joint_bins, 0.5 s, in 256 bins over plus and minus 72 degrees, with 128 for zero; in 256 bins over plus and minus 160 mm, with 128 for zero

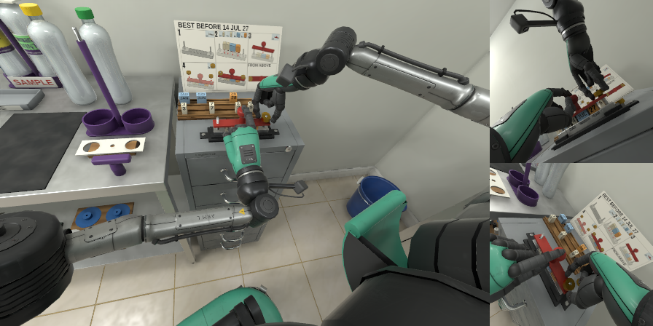R joints 124 93 -108 124 77 -60 24, 479 -337 923, 1 -1 -100, 98 19 1, 12, tips 4 28 124, 25 66 126, 7 44 69, -10 42 62, -22 41 56. L joints 76 -12 -106 86 -35 -90 103, 474 -256 895, 86 -25 -45, -44 10 -89, 0, tips 32 -78 94, 29 -110 122, 6 -40 64, -10 -37 59, -22 -38 55. Torso joints 183. Base. Head -31 40. Camera 157 -43 1224, 52 -40 -76, -50 -86 10

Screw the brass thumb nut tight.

128 128 128 128 128 128 128 0 138 138 127 123 117 125 128 128 128 128 128 128 128 128 128 128 128 128 128 128 128 128 0 128 128 128 128 127 127 128 128 128 128 128 128 128 128 128 128 128 128 128 128 128
